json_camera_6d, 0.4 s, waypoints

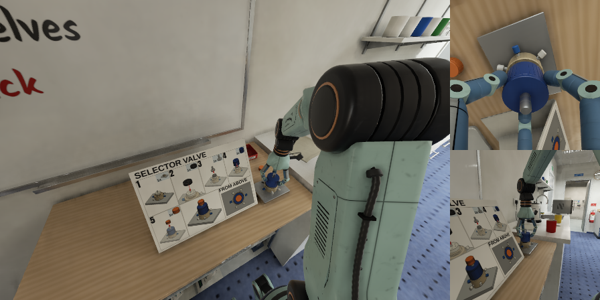R 218 126 678, 0 79 62, -39 57 -73, 51, tips 0 -33 147, 29 17 147, -29 17 147. Base. Camera 609, 0 -78 -63
{"arm": {"position": [0.218, 0.126, 0.678], "rotation": [0.922, 0.240, -0.302, -0.386, 0.570, -0.726], "gripper": 0.051, "thumb": [0.000, -0.033, 0.147], "index": [0.029, 0.017, 0.147], "middle": [-0.029, 0.017, 0.147]}, "base": [0.000, 0.000, 0.000]}

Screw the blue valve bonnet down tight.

{"arm": {"position": [0.218, 0.126, 0.679], "rotation": [0.923, 0.241, -0.300, -0.385, 0.569, -0.726], "gripper": 0.032, "thumb": [0.000, -0.006, 0.135], "index": [-0.004, -0.002, 0.129], "middle": [0.003, -0.001, 0.129]}, "base": [0.000, 0.000, 0.000]}
